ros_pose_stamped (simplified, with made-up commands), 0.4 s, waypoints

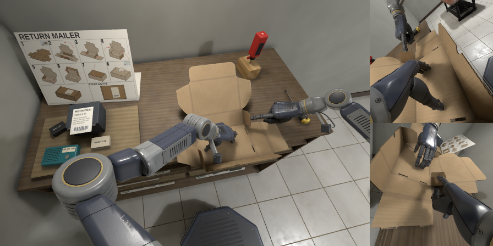R 515 -229 847, 5 12 -99, 39 91 13, 0, tips 27 83 87, 33 146 94, 5 40 64, -9 36 60, -15 29 82. L 466 12 835, 1 0 -100, -15 99 0, 96, tips 15 12 123, 21 -106 124, 3 -110 124, -12 -107 122, -28 -105 102. Base. Camera 239 217 1473, 48 -12 -87, -20 -98 2
right_pose: {position: {x: 0.5154, y: -0.2292, z: 0.8469}, orientation: {x: 0.201, y: 0.978, z: 0.062, w: 0.014}}
right_gripper: {position: 0.0000}
right_thumb: {thumb_x: 0.0267, thumb_y: 0.0835, thumb_z: 0.0873}
right_index: {index_x: 0.0328, index_y: 0.1456, index_z: 0.0936}
right_middle: {middle_x: 0.0054, middle_y: 0.0398, middle_z: 0.0643}
right_ring: {ring_x: -0.0095, ring_y: 0.0357, ring_z: 0.0600}
right_little: {little_x: -0.0147, little_y: 0.0287, little_z: 0.0820}
left_pose: {position: {x: 0.4660, y: 0.0123, z: 0.8354}, orientation: {x: -0.078, y: 0.997, z: -0.002, w: 0.004}}
left_gripper: {position: 0.0960}
left_thumb: {thumb_x: 0.0148, thumb_y: 0.0120, thumb_z: 0.1228}
left_index: {index_x: 0.0208, index_y: -0.1057, index_z: 0.1240}
left_middle: {middle_x: 0.0034, middle_y: -0.1100, middle_z: 0.1241}
left_ring: {ring_x: -0.0125, ring_y: -0.1069, ring_z: 0.1216}
left_little: {little_x: -0.0283, little_y: -0.1046, little_z: 0.1021}
base: {forward: 0.0000, left: 0.0000, turn_left: 0.000}

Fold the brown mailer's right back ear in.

right_pose: {position: {x: 0.5171, y: -0.1794, z: 0.8315}, orientation: {x: 0.197, y: 0.978, z: 0.062, w: 0.011}}
right_thumb: {thumb_x: 0.0269, thumb_y: 0.0831, thumb_z: 0.0873}
right_index: {index_x: 0.0164, index_y: 0.1376, index_z: 0.1025}
right_middle: {middle_x: 0.0054, middle_y: 0.0398, middle_z: 0.0642}
right_ring: {ring_x: -0.0101, ring_y: 0.0376, ring_z: 0.0591}
right_little: {little_x: -0.0128, little_y: 0.0285, little_z: 0.0759}
left_pose: {position: {x: 0.4647, y: 0.0143, z: 0.8284}, orientation: {x: -0.077, y: 0.997, z: 0.017, w: -0.002}}
left_thumb: {thumb_x: 0.0151, thumb_y: 0.0113, thumb_z: 0.1232}
left_index: {index_x: 0.0208, index_y: -0.1060, index_z: 0.1247}
left_middle: {middle_x: 0.0034, middle_y: -0.1059, middle_z: 0.1262}
left_ring: {ring_x: -0.0125, ring_y: -0.1067, ring_z: 0.1216}
left_little: {little_x: -0.0283, little_y: -0.1048, little_z: 0.1022}
base: {forward: 0.0000, left: -0.0002, turn_left: 0.000}
